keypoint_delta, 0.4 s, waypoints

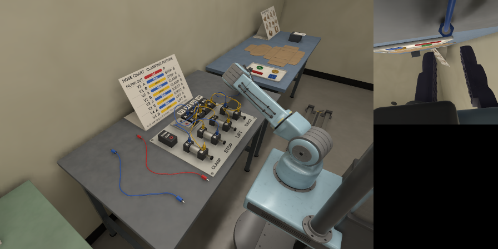R 386 703 1246, 23 63 74, -95 0 30, 26. Base. Camera 747, -1 64 76, 100 1 0

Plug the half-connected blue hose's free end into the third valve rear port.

R498531505502489506502489506 B500500500
